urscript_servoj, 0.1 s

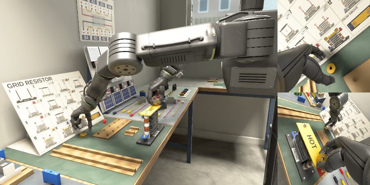R joints 91 47 -111 137 40 -62 75, 398 -75 135, -2 0 -100, 87 50 -1, 19, tips 13 24 104, 21 54 105, 4 57 105, -8 34 48, -18 34 43. L joints 87 17 -122 62 63 -38 70, 676 108 46, 0 0 -100, -100 1 0, 58, tips 13 -4 105, 19 -74 106, 6 -74 106, -8 -34 55, -18 -32 50. Torso joints 738. Base. Camera 133 766 378, 38 -90 -22, -92 -38 -2
servoj([1.5919, 0.8179, -1.9317, 2.3903, 0.6935, -1.0822, 1.3154]) # right
rq_move(194) # right
set_thumb([0.013, 0.024, 0.104]) # right
set_index([0.021, 0.054, 0.105]) # right
set_middle([0.004, 0.057, 0.105]) # right
set_ring([-0.008, 0.034, 0.048]) # right
set_little([-0.018, 0.034, 0.043]) # right
servoj([1.5181, 0.2905, -2.1288, 1.0880, 1.0944, -0.6605, 1.2254]) # left
rq_move(72) # left
set_thumb([0.013, -0.004, 0.105]) # left
set_index([0.019, -0.074, 0.106]) # left
set_middle([0.006, -0.074, 0.106]) # left
set_ring([-0.008, -0.034, 0.055]) # left
set_little([-0.018, -0.032, 0.050]) # left
set_torso([0.738])
set_base([0.000, 0.000, 0.0000])

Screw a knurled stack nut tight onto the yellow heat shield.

servoj([1.6257, 0.6819, -1.9765, 2.4048, 0.6554, -1.3388, 1.7315]) # right
rq_move(241) # right
set_thumb([0.020, 0.056, 0.089]) # right
set_index([0.018, 0.039, 0.099]) # right
set_middle([0.004, 0.038, 0.096]) # right
set_ring([-0.009, 0.035, 0.047]) # right
servoj([1.5137, 0.2876, -2.1292, 1.0821, 1.0930, -0.6579, 1.2257]) # left
rq_move(70) # left
set_middle([0.006, -0.075, 0.106]) # left
set_little([-0.018, -0.033, 0.049]) # left
set_torso([0.740])
